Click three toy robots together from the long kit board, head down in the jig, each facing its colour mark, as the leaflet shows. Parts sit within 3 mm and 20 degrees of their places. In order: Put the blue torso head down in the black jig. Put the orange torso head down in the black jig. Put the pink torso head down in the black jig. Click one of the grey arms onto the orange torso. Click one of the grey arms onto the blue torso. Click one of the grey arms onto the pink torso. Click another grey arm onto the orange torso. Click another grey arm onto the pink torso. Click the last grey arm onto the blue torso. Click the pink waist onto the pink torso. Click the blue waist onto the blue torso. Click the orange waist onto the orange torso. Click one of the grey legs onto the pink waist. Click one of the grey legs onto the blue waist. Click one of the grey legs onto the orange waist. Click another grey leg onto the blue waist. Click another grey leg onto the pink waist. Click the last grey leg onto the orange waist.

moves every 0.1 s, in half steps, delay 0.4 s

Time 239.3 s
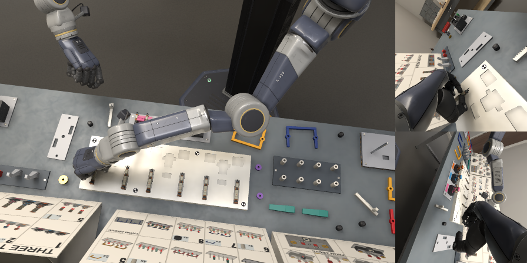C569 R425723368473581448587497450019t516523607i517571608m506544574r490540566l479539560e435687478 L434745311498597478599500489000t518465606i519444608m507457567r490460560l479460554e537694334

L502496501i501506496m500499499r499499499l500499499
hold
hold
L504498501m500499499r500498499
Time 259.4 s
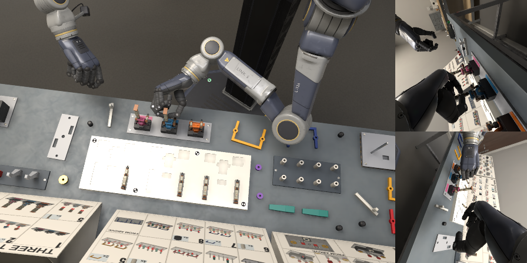C569 R425723368473581448587497450019t516523607i517571608m506544574r490540566l479539560e435687478 L484732346490539408599505491000t518465606i519446608m506456566r490458559l478460553e572720339

L502500501
L502496501
L502492501
L502490501
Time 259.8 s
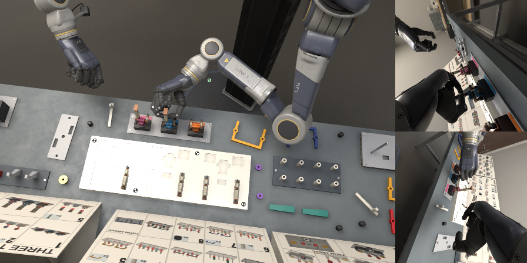C569 R425723368473581448587497450019t516523607i517571608m506544574r490540566l479539560e435687478 L484733346490539408599505491000t517465606i519446608m506456566r490458559l478460553e573720339

L504492501
Lm500500501
hold
hold
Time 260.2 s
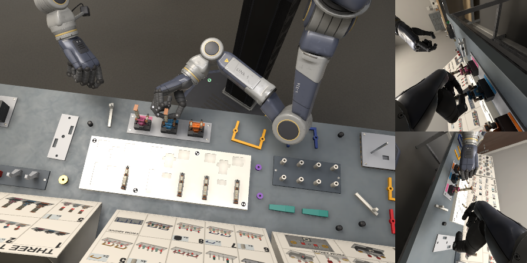C569 R425723368473581448587497450019t516523607i517571608m506544574r490540566l479539560e435688478 L484733346490539408600505491000t518465606i519446608m506456566r490458559l478460554e573720339

hold
L502498501
hold
hold
L502504499i500502499
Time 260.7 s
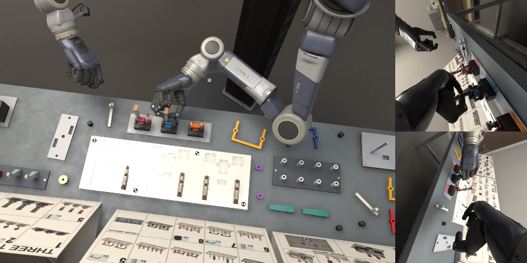C569 R425723368473581448587497450019t516523607i517571608m506544574r490540566l479539560e435687478 L484732346490539408599505491000t518465607i519446608m506456567r490458559l478460554e572720339

L502508499t500499500i500501500
L502506501t500501500i500499500
Lt500503500i500498500
Lt500504500i500496500
